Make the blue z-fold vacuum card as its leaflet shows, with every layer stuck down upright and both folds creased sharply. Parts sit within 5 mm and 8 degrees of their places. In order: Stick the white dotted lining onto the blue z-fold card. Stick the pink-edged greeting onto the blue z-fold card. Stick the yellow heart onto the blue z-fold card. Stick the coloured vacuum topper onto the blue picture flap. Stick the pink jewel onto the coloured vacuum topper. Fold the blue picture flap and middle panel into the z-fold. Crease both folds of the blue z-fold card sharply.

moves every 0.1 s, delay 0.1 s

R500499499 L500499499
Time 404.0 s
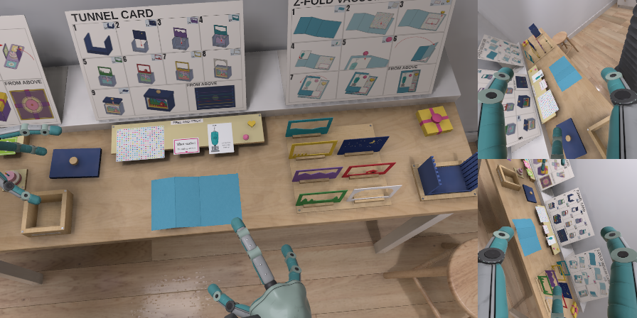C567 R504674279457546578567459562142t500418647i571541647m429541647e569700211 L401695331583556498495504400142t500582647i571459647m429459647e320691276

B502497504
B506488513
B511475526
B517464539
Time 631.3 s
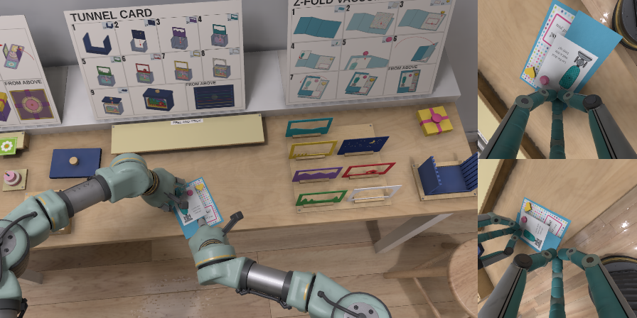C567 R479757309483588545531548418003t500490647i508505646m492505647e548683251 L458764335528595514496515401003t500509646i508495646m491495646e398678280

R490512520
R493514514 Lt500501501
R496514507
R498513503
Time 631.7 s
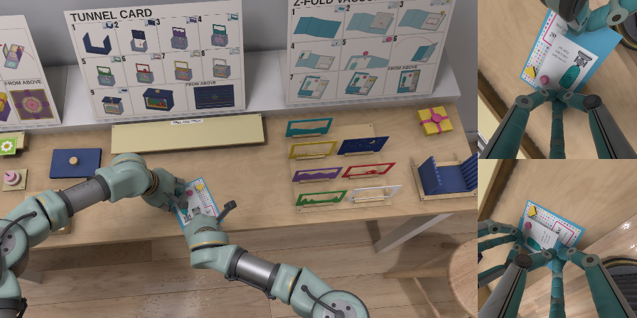C567 R476761315483588545531548418003t500490647i508505646m492505647e543687252 L458764335528595514496515401003t500509647i508495646m492495647e398678280

R500511500
R501510499
R501510499m499501500
R501512499 Lt500500499
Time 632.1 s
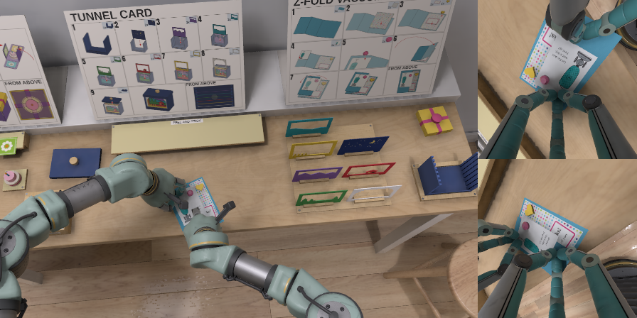C567 R475765315483587546531549418001t500490647i508503645m493502646e541690251 L458764335528595514496515401003t500510647i508495646m492495647e398678280

R501512499i501502502m498503501
Ri501504503m498505502
Ri502505503m498506503
Ri502507504m498507503
Ri503508504m498508504
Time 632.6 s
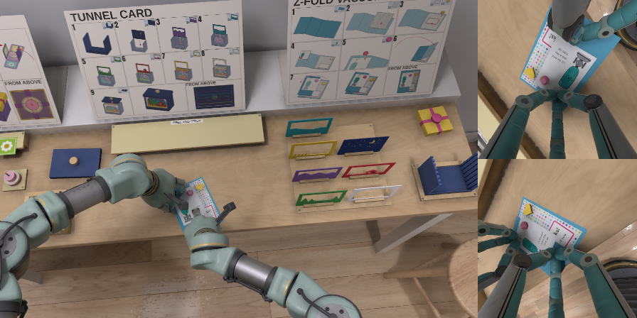C567 R475765315483587546531549419001t500489648i507500644m493501644e541691251 L458764335528595514496515401003t500510646i508495646m492495647e398678280

Ri503509504m497509504
Ri504510505m497509505
Rm497510505
Ri504511505m497511505
Ri504512505m496511505
Ri505512505m496512505
Ri505513505m495512505
Ri505514505m495513505
hold
Rt500501499i506515506m494514506
hold
Ri506515506m493514506
Ri507515506m493514506
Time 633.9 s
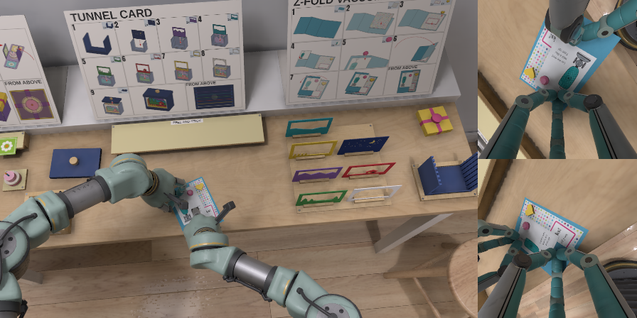C567 R475765316483587546531550419001t500490647i507503646m493503646e541690251 L458764335528595514496515401003t500510646i508495646m492495647e398678280

Ri507516506m493515506
Rm492515506
Ri508516506
Ri508517506m491515506
Rm491516506
Ri509517506
Rm490516506
Ri509518506
Ri510518506
Rm489516506
hold
Ri511518506m489516506
hold
Rm488517506
Ri512519506
hold
Ri513519506m487517506
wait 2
Ri514519507
Rm486516507
hold
Ri515519507
hold
Rm485516508
Ri516519507
hold
Rm484517508
hold
Ri516519508m483517508
R502510497
R502506497i517519508m482516508
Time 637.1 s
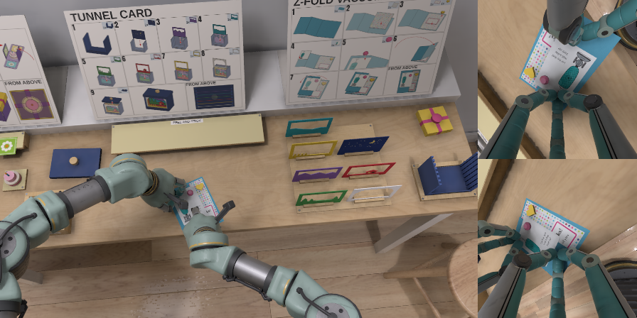C567 R475764316483587547531550419002t500490647i507505646m493505646e540690251 L458764335528595514496515401003t500510646i508495646m492495647e398678280

R501501497m482516508
R501497497
R501494497m483514506
R501492497i514514505m486511505
